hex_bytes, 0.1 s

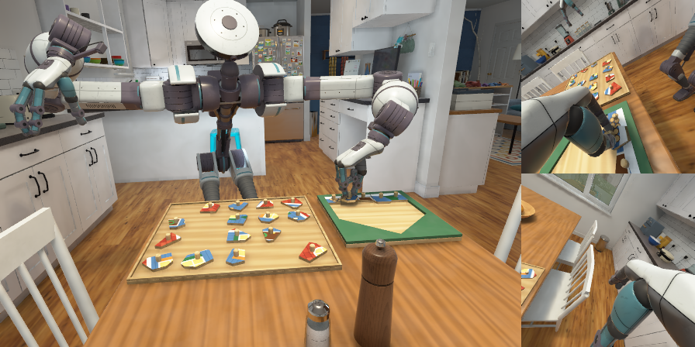R -529 95 780, 0 100 0, -29 0 -96, 119, tips 21 -14 152, 30 130 154, 6 130 155. L 267 353 884, 0 100 1, 97 0 24, 0, tips 21 -43 153, 24 -70 155, 9 -56 79. Base. Camera 407, -1 31 95, 100 4 0

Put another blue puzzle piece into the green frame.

800800800800800800000800800800800800800800800800800805808800800800FFF800800800800800800800800800800800800
